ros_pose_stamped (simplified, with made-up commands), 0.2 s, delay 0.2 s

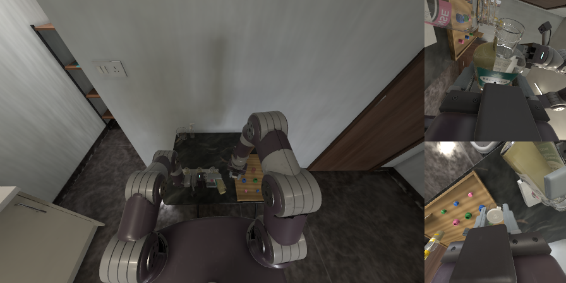R 394 -176 151, 1 0 -100, 41 91 1, 34. L 374 -82 146, -12 -99 3, 5 3 100, 79. Base. Head -6 49. Camera 21 -8 892, 66 -7 -75, -10 -100 0
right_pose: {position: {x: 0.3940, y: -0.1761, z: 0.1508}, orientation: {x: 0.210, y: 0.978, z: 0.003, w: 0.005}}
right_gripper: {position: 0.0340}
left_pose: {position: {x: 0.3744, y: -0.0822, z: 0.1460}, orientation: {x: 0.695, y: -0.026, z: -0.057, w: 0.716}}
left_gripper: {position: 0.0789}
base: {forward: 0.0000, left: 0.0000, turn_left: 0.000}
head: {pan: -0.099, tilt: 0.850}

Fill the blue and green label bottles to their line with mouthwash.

right_gripper: {position: 0.0000}
left_pose: {position: {x: 0.3744, y: -0.0823, z: 0.1463}, orientation: {x: 0.695, y: -0.024, z: -0.059, w: 0.716}}
left_gripper: {position: 0.0693}
